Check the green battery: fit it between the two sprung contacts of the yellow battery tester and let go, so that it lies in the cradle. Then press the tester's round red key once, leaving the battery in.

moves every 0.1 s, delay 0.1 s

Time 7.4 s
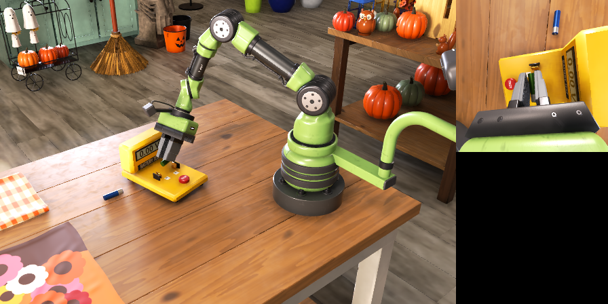C530 R458662525465582455421500561013

R498510500
R499513499
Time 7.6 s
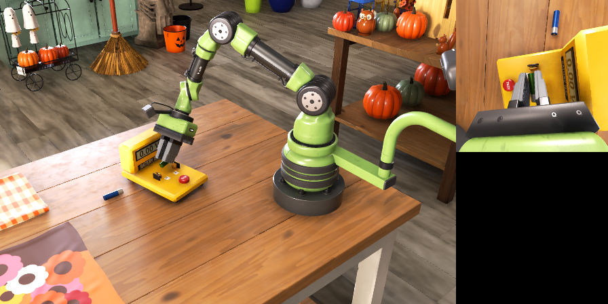C530 R457663525465582455421500561013

R499513499
R499512499
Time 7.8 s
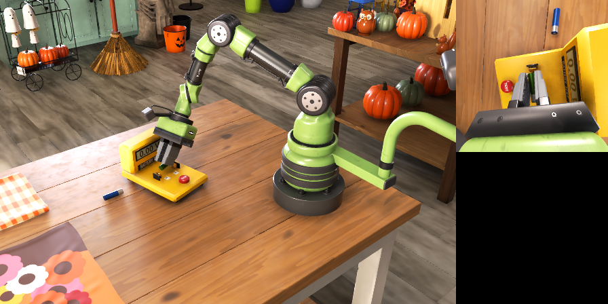C530 R457665525465582455421500561013

R498508498
R498505497
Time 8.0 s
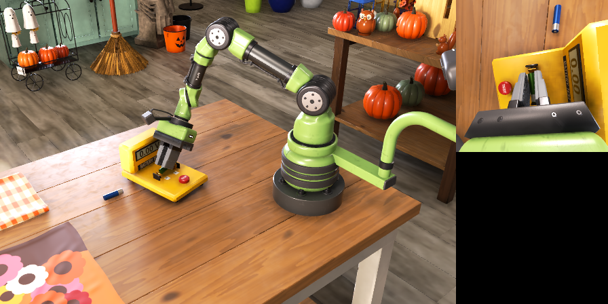C530 R457667525465582455421500561013

R498503497
R498502498499500500500
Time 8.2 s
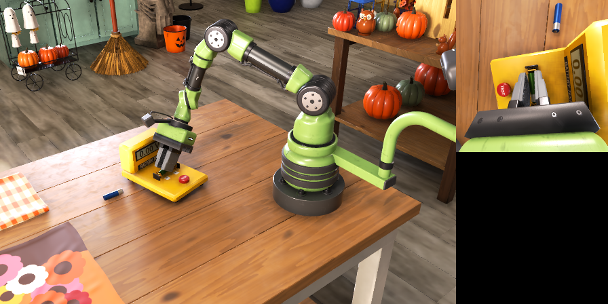C530 R456669524465582455421500561013

R499502499498500501500
R499503499496500503500
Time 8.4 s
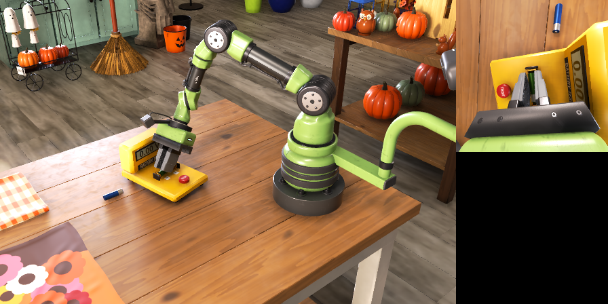C530 R456669524465582455421500561013

R500505500494500505500
R500506501492500506500
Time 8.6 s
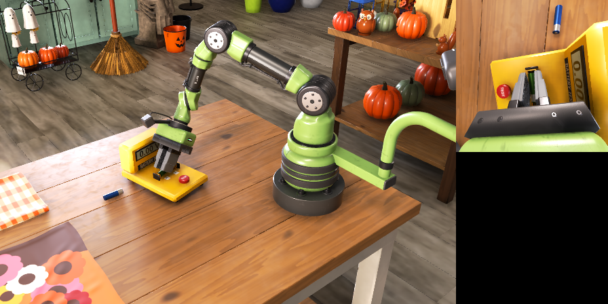C530 R456669524464581453421500561013

R501506501492500506500
R501505501494501505500
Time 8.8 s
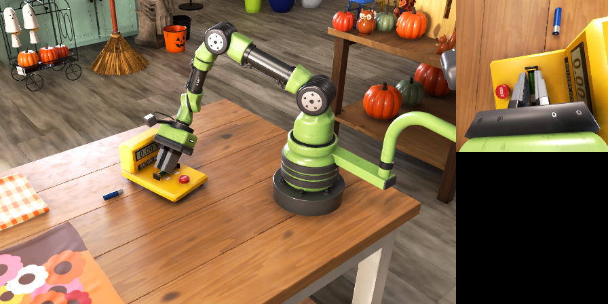C530 R456669524461577450421500561013

R501504501496500503500
hold
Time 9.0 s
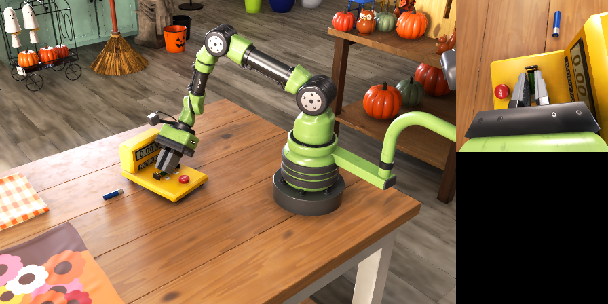C530 R456670525457572446421500562012

hold
R501504500
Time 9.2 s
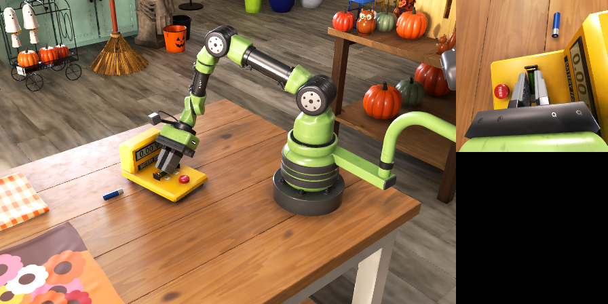C530 R456670525457572445421500562013

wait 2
R501502500
R501501500500500500514
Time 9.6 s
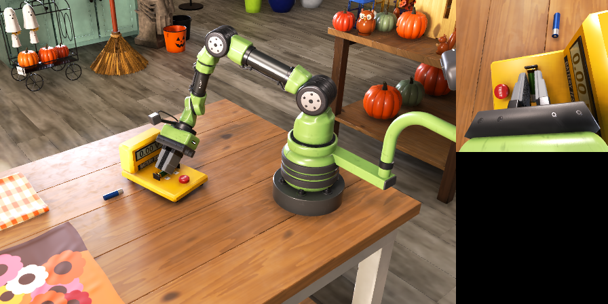C530 R456670525457572445421500562013

R501500500
hold
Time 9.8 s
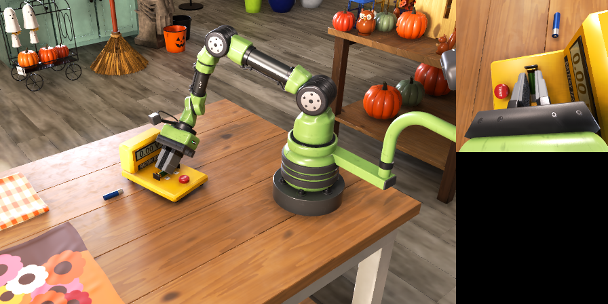C530 R457670525457572445421500562027

hold
hold
